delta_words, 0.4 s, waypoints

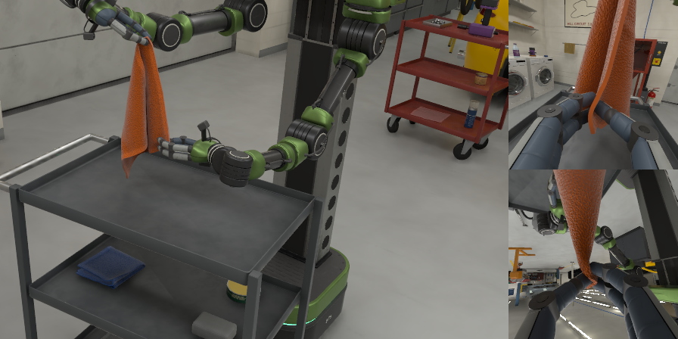R -252 379 1475, 85 53 6, -7 0 100, 0, tips 0 -8 145, 12 3 147, -12 4 148. L -186 638 1421, -96 3 28, 28 0 96, 0, tips 0 9 146, 12 -4 148, -12 -3 147. Camera 1637, 4 44 90, 100 -8 0

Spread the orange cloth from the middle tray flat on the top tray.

R right 0t500526484i500479488m500478487 L left 1 near 1t500473485i500522488m500521489
